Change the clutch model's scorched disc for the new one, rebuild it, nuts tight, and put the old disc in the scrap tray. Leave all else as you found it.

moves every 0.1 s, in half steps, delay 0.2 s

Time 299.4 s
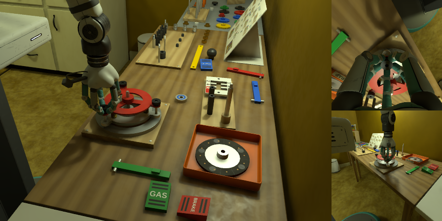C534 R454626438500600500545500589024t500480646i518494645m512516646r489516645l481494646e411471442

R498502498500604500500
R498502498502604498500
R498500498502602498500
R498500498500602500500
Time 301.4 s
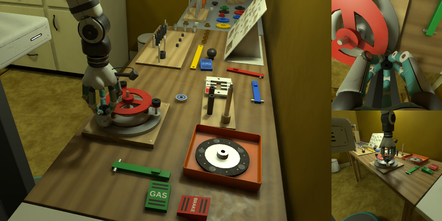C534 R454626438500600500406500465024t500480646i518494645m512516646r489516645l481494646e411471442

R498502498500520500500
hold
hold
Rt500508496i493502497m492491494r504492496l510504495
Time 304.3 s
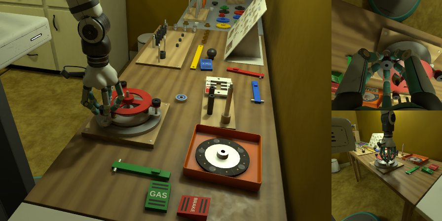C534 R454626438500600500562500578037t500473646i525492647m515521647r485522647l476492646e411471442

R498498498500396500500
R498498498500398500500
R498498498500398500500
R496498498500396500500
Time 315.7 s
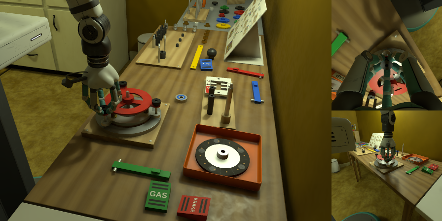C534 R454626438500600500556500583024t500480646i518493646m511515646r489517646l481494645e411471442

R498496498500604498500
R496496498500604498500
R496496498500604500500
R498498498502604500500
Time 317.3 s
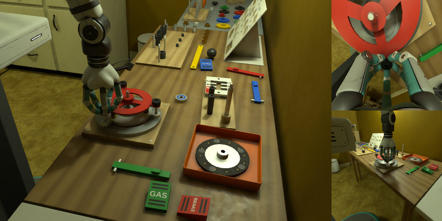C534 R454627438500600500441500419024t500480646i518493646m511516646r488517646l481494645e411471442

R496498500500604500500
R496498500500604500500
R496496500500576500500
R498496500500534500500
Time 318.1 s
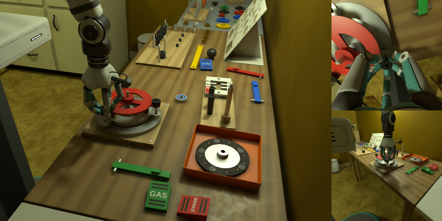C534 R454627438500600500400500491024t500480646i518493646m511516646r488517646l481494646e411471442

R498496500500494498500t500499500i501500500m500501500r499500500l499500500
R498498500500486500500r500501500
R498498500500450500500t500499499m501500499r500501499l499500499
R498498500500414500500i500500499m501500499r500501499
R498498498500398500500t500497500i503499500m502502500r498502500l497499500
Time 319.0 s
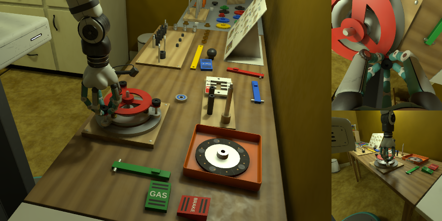C534 R454626438500600500443500418032t500476646i523492646m513520646r486520646l477493646e411471442

R498498498500396500500t500498501m502501501l499499501
R498500498500398500500i501500501r499501501l499499501
R498500498500398500500m501501500l499500500
R498498500500396500500l499500500
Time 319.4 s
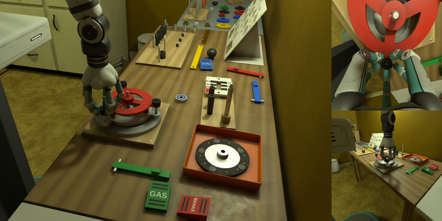C534 R454626438500600500528500404036t500474646i524491646m515521647r485521646l476492647e411471442

R498498500500396500500
R498498498500396500500
R498498498500396500500
R496498498500396500500
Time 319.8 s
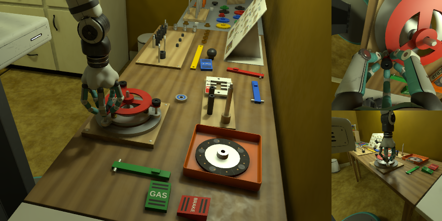C534 R454626438500600500588500453037t500474647i525491647m516521646r485521647l475492647e411471442

R496498498500396500500
R498498498500396500500
R498498498500396500500
R498498498500396500500
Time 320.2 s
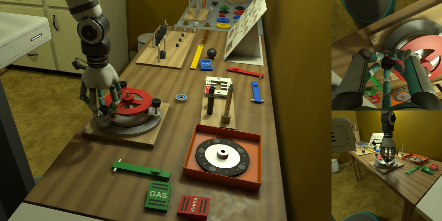C534 R454626438500600500595500530037t500474647i525491647m516521646r485521647l475492647e411471442

R498498500498398500500
R498498500498398500500
R496498498500396500500
R496498498500396500500
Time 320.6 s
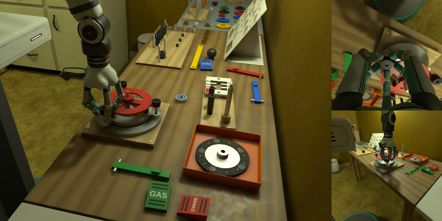C534 R454626438500600500554500584037t500474647i525491647m516521646r485521647l475492647e411471442

R498498498500396500500
R498498498500396500500
R498500498500396500500
R498500498500396500500
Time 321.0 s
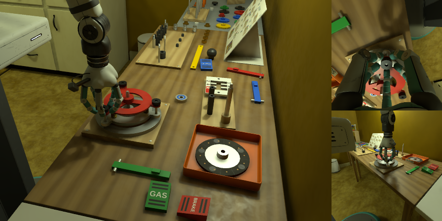C534 R454626438500600500478500598037t500474647i525491647m516521646r485521647l475492647e411471442

R498498500500396500500
R496498500500398500500
R496498498500424500500
R498498498502466500500
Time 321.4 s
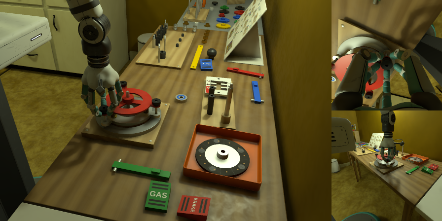C534 R454626438500600500415500553037t500474647i525491647m516521646r485521647l475492647e411471442

hold
hold
Ri499501500r501499500
Rt500504500i496502500m498497500r503496500l504501500
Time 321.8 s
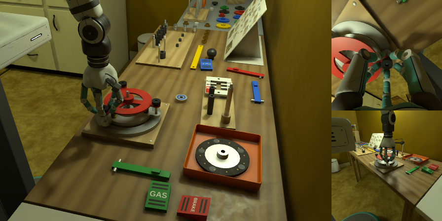C534 R454626438500600500405500530037t500474647i525491647m516521646r485521647l475492647e411471442

R498498498500502500500t500505500i495502500m497497500r503495500l505501500
R498498498500506500500t500505500i495502500m497496500r503495500l505502500
R496498498500514498500t500505500i495502500m497496500r503496500l505502500
R496498498500548498500i499500499m497496500
R498498498500586500500t500504498i494502496m497496497r504494496l506502497
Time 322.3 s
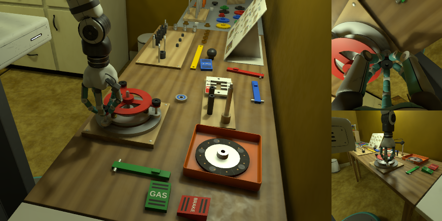C534 R454626438500600500406500534027t500479647i520493647m513518647r488517647l479493647e411471442

R498500498500602500500t500507495i489504493m494492494r507490493l511503493
R496500498500604500500t500511493i484506491m491488491r509486490l515504490
R496498498500604500500i485505492r509487491l514504492
R496496498500604500500t500510495i486505493m491490493
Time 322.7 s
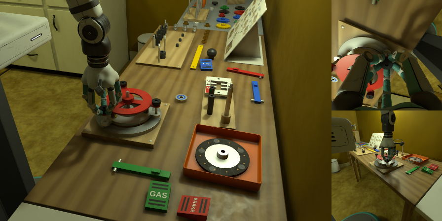C534 R454627438500600500452500588024t500480646i519494646m512516646r489515646l481494646e411471442

R496496498500604500500
R496496498500604500500
R498496500502604500500
R498496500502602500500
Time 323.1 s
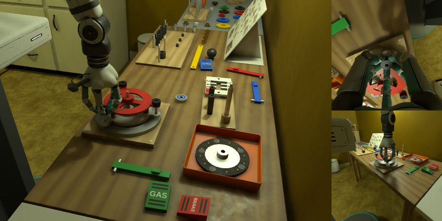C534 R454627438500600500520500598024t500480646i518494646m512517646r489516646l481494646e411471442

R496496498500604500500
R496496500500604500500
R496496500500604500500
R498496498500604500500
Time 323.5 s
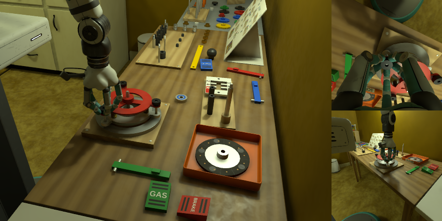C534 R454627438500600500584500555024t500480646i518494646m512517646r489516646l481494646e411471442

R498498498500604500500
R498496500500604500500i486503493m493489493l513505493
R498496500500604500500
R496498498500604498500
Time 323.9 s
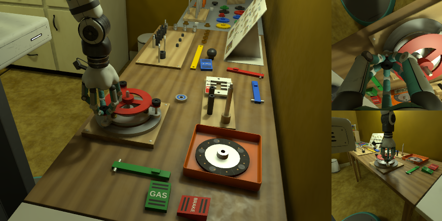C534 R454627438500600500595500469024t500480646i518494646m512517646r489516646l481494646e411472442

R496496500500604498500
R498496500502604500500
R498498498502604500500
R498496498500604500500m491489493r508486492
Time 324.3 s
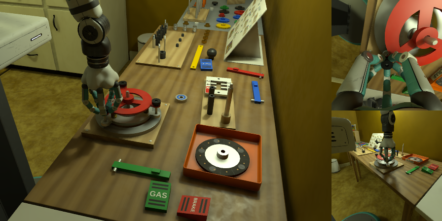C534 R454627438500600500545500410024t500481646i519494646m513517646r489516646l481494646e411471442

R498496500500604500500
R498498500500604500500
R498496498500604500500
R498496498500604500500
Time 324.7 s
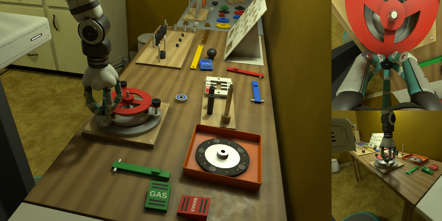C534 R454627438500600500477500403024t500480646i519494646m512517646r489516646l481494646e411472442

R498498498500604500500
R498498498500604500500
R498496498500604500500
R498496498500576500500
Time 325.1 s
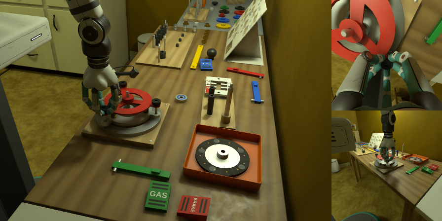C534 R454627438500600500410500457024t500480646i519494646m512517646r489516646l481494646e411472442

R496498498500534500500
Rt500508496i489504494m492491494r506488493l511503494
Rt500506497i491503496m494493496r505490495l509502496
Rr505490494l510503495
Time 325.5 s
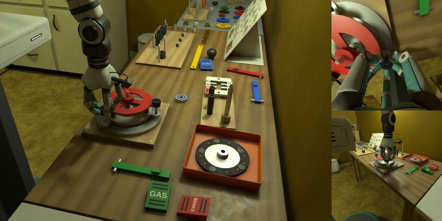C534 R454627438500600500400500491024t500480646i519494646m512517646r489515646l481494646e411472442

Rr505491495l509503496
R498498500t500503499i496501498m497497498r503496498l504502498
R498498500500498500500t500501500i500501500m500500499r500501500l500501500
R498498498500496500500t500499500i501500500m500501500l499500500
R498498498500494500500
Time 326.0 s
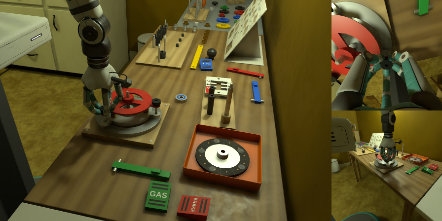C534 R454627438500600500400500490025t500479646i519494647m512517646r488516647l481493646e411472442

R498498498500466500500m501500500r500500499l499500500
R498498500500426498500t500499500i501499500m501501500r499501500
R498498500500404498500t500497500i503498500m502502500r498503500l497499500
R496498498500398500500i503498499l497499499
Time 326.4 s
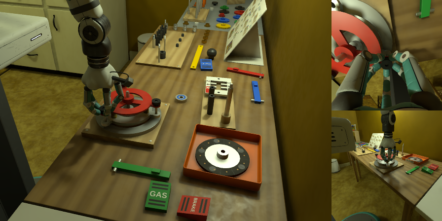C534 R454627438500600500408500462028t500478646i521494647m513518646r487517647l479492647e411471442

R498498498500396500500i502499500m500501500
R498498498500396500500t500499500i502500500m500501500r499502500l499500500
R498498498500396500500t500499500i501500500m501501500l499500501
R498498498500396500500
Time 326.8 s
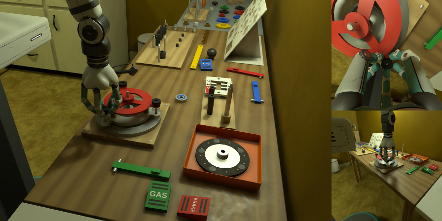C534 R454627438500600500453500412033t500475646i524492646m514520646r485519647l476492646e411471442

R498498498500396500500t500499500
R498498498500396500500
R498498498500398500500
R498498498500398500500
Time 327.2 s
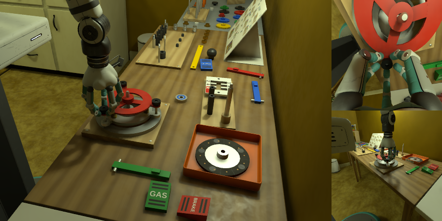C534 R454627438500600500540500408036t500474646i524492646m515521646r485521647l476492647e411471442

R498498498500396500500
R496498500500396500500
R496500500500396500500
R498500498500396500500
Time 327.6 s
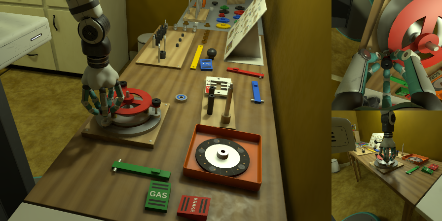C534 R454627438500600500593500463036t500474646i524492646m515521646r485521647l476492647e411471442

R498498498500396500500
R498498498500396500500
R498498498500396500500
R498498498500396500500
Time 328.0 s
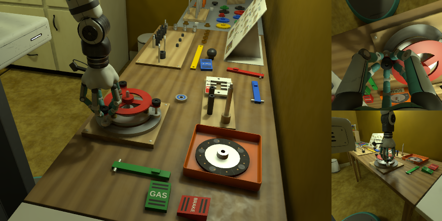C534 R454627438500600500591500541036t500474646i524492646m515521646r485521647l476492647e411471442

R498498498500396500500
R498498500500398500500
R496498500500398500500
R496498498500396500500
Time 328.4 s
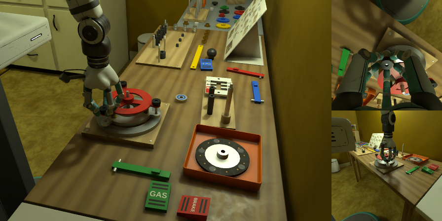C534 R454627438500600500544500590036t500474646i524492646m515521646r485521647l476492647e411472442

R498498498500396500500
R498498498500396498500
R498498498500396498500
R498498498500396500500
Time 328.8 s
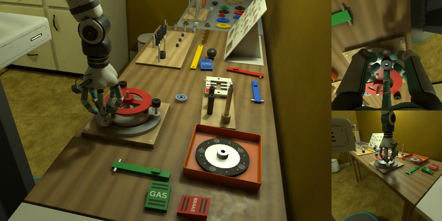C534 R454627438500600500467500594036t500474646i524492646m515521646r485521647l476492647e411471442

R498498498500396500500
R496500498500410500500
R496500498500450500500
R498498500500484500500
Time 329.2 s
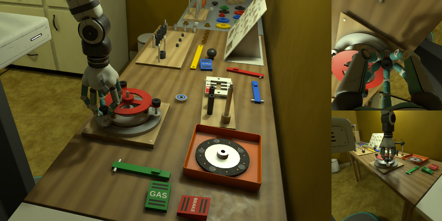C534 R454627438500600500410500543036t500474646i524492646m515521646r485521647l476492647e411471442

hold
Rl499500500
Rt500502500i498500500m499499500r502498500l502501500
R496498498500502500500t500505500i496501500m498497500r503496500l505502500
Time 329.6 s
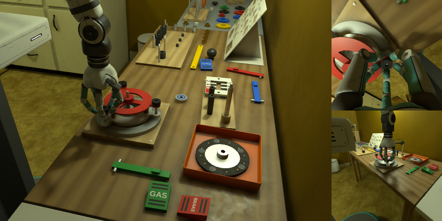C534 R454627438500600500405500530036t500474646i524492646m515521646r485521647l476492647e411472442

R496498498500504500500i496501500r503496500
R498498498500506498500t500505500i496502500m498497500r503496500l505502500
R498498498500520498500t500499500i495502500m498497501
R498500498500556500500t500499500i500500499m498497501r500499500l501500500
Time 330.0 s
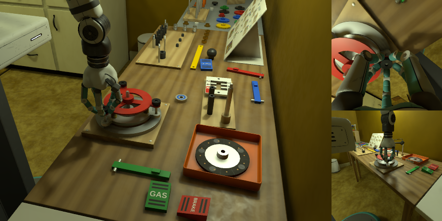C534 R454627438500600500405500532028t500479647i521493647m513518646r487517647l480494647e411471442

R498500498500588500500t500505498i494502497m497497498r504494497l507501497
R498500498500600500500t500512495i486505492m492490492r509487492l515503492
R498500498500602500500t500516491i479507487m488484487r513481486l523505486
R498498498500602500500t500516492i478507487m487484488r514481486l524505486
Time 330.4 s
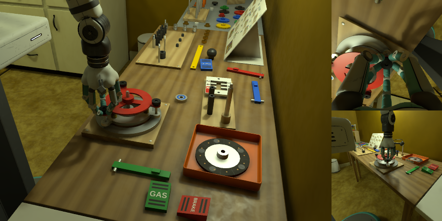C534 R454627438500600500438500579024t500480646i520494646m512516646r489516647l481496647e411471442

R496498498500602500500t500515492
R496498498500602500500
R496498498502602500500
R496498498502602500500
